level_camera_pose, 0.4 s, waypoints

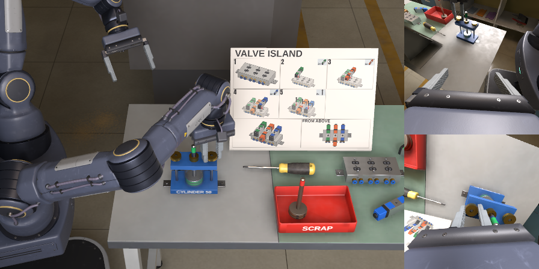R 22 1122 1131, 0 100 0, -94 0 -35, 29. L -208 1058 1421, 35 65 -67, -91 6 -41, 110. Base. Camera 2037, 0 68 73, 100 0 0
R505781533500600500406500465029 L448765605535565433409506459110 B500500500

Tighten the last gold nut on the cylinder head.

R505780533500600500415500553000
